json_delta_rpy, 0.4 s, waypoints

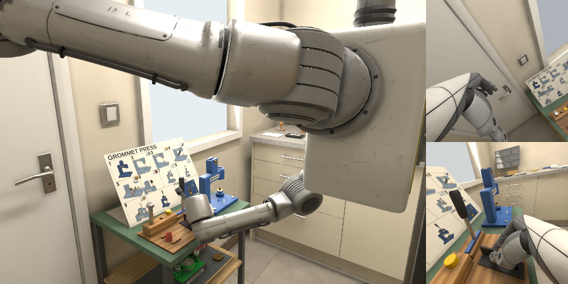R 602 -66 817, 68 -4 -73, -5 -100 0, 0, tips 17 40 134, 18 58 136, 7 47 80, -11 43 71. L 617 238 1448, 0 0 -100, -100 0 0, 104, tips 9 10 133, 25 -112 135, 6 -113 135, -11 -113 131. Camera -46 585 1342, 62 -75 -24, -77 -63 -1

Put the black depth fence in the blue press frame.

{"right": {"position": {"x": 0.2, "y": 0.4, "z": 5.2}, "thumb": {"thumb_x": 1.0, "thumb_y": 12.7, "thumb_z": -4.0}, "index": {"index_x": 2.1, "index_y": -12.5, "index_z": -4.7}, "middle": {"middle_x": 0.0, "middle_y": 0.1, "middle_z": -5.7}, "ring": {"ring_x": 0.0, "ring_y": 0.1, "ring_z": -5.3}}, "left": {"position": {"x": 0.2, "y": 0.0, "z": -0.1}, "rotation": {"roll": 0.1, "pitch": -0.1, "yaw": 0.0}}}
